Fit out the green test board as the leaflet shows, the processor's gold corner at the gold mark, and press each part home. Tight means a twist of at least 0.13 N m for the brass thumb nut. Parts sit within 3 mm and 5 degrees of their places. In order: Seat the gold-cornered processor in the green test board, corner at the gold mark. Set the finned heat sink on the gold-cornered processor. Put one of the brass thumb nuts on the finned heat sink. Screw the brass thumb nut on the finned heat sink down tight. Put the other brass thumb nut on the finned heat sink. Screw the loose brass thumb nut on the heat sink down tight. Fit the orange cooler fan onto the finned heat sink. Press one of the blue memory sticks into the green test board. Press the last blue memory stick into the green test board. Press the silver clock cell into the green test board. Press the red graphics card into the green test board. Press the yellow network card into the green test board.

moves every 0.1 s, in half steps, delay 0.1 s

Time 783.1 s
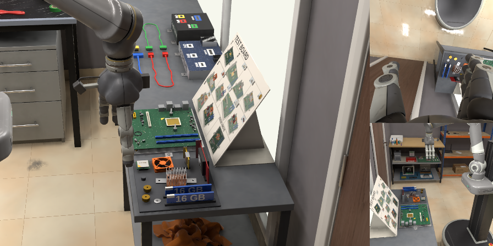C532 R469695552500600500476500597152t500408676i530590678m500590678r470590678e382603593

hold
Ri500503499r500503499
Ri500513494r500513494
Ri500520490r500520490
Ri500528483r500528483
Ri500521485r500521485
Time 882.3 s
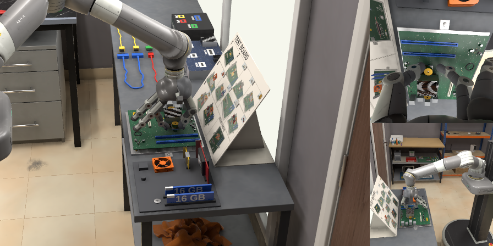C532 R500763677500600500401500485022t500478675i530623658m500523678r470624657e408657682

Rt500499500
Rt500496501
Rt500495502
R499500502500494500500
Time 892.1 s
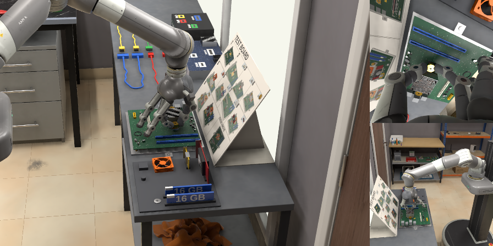C532 R499763680500600500412500453013t500479674i530611668m500516676r470608669e408654680

R498500504498526499500i500493504r500492504
R498500504500546500500i500492504r500492504
R499500502500556500500r500492504
R499500502500560500500i500494503
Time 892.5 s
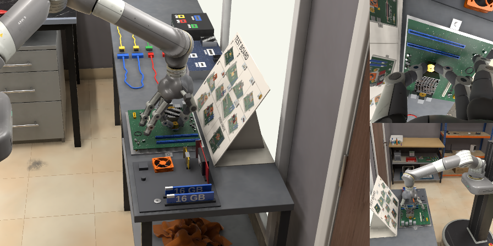C532 R499763680500600500405500469013t500479674i530603673m500516676r470600673e407656682

R499500502501560498500i500495502
R499500502501556498500
R499500502500534500500
R499500502500512500500
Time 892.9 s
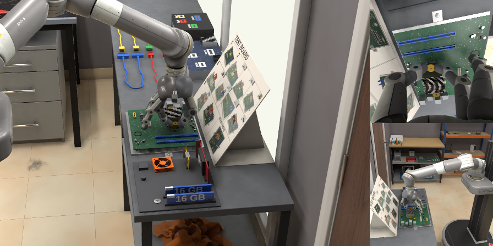C532 R499763680500600500401500512014t500479675i530596676m500516676r470595676e405661685

hold
hold
Rt500513495m500480491
Rt500500499m500499500
Rt500499500m500501500
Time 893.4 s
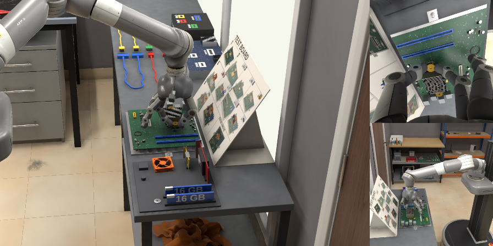C532 R498763680500600500401500516016t500477675i530595676m500517677r470595676e405661686

R500500500t500498500m500502500
R501500498500502500500
hold
hold
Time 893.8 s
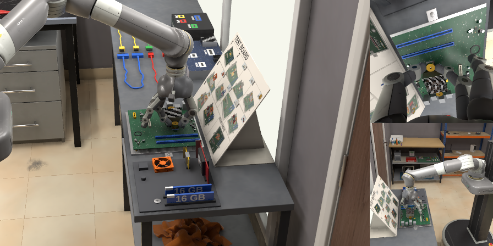C532 R499763680500600500401500517020t500475675i530595676m500519677r470595676e405661686

hold
R497486483500492500500
R493472465500480500500t500496500i500502499m500505500r500502499
R490470453500460500500t500486500i500514492m500515500r500515492
R490480448500442500500t500479501i500520489m500523501r500517491
